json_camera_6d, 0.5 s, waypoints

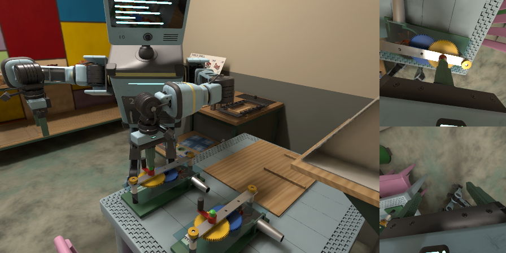R -568 5 900, -2 92 39, -65 -31 69, 110. L -135 124 806, -3 92 40, -74 25 -63, 0. Base. Camera 1308, 2 -92 -40
{"right": {"position": [-0.568, 0.005, 0.900], "rotation": [-0.759, 0.238, -0.606, -0.651, -0.311, 0.692], "gripper": 0.110}, "left": {"position": [-0.135, 0.124, 0.806], "rotation": [0.675, 0.308, -0.671, -0.737, 0.250, -0.627], "gripper": 0.000}, "base": [0.000, 0.000, 0.000]}

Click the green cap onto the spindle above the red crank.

{"right": {"position": [-0.568, 0.005, 0.900], "rotation": [-0.759, 0.238, -0.607, -0.651, -0.311, 0.692], "gripper": 0.110}, "left": {"position": [-0.135, 0.121, 0.804], "rotation": [0.675, 0.308, -0.670, -0.737, 0.248, -0.628], "gripper": 0.025}, "base": [0.000, 0.000, 0.000]}
